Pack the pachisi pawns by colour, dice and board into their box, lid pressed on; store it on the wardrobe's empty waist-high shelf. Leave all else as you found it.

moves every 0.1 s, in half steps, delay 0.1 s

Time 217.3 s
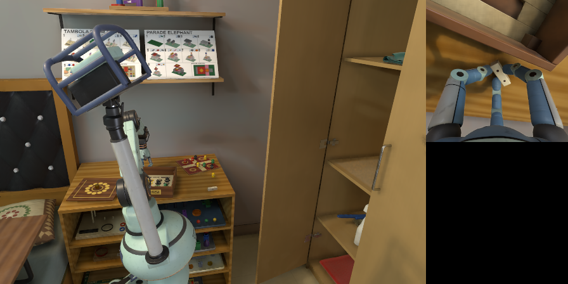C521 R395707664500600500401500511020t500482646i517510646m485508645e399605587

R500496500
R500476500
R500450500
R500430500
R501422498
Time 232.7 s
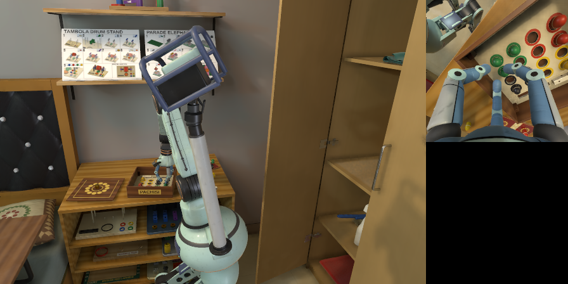C521 R438692607493599491454505589029t500478646i519511646m480512646e452569551

R548488594507528500500m499500500
R550494598507528500500
R549498597507528500500
R549500597508528498500
R550500598510528499500
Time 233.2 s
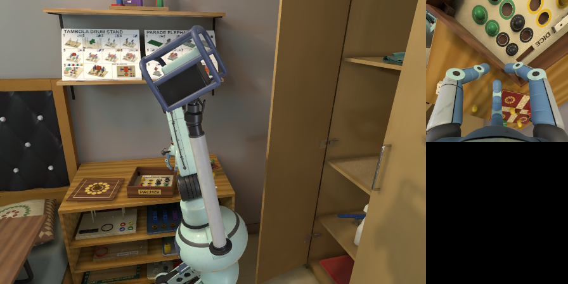C521 R450687630491600497477500597032t500476646i521512646m479512646e457573563

R549502597510526499500
R549504597507526500500
R550506598507526500500
R549508597510526499500
R547508596510526499500
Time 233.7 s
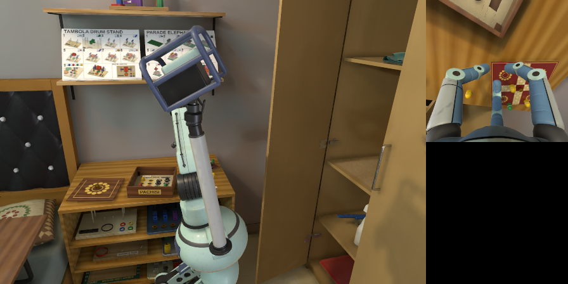C521 R464687657492600506502494600032t500476646i521512646m479512646e464581579

R549508597510528499500
R549510597508526498500
R549512597507526500500
R547514596509526501500
R549514597510526499500
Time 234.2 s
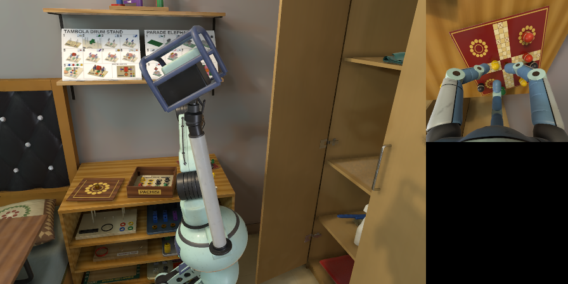C521 R477690683495599514526488596032t500476646i521512646m479512646e471596595

R547514596510524499500
R544516594509524501500
R541520587507522500500
R527530556506514499500
R511536527
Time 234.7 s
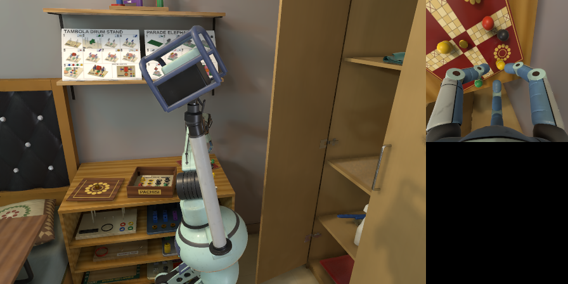C521 R490694708499598521547482586032t500476646i521512646m479512646e481621610

R502524508503502499500
hold
R499500502
hold
hold
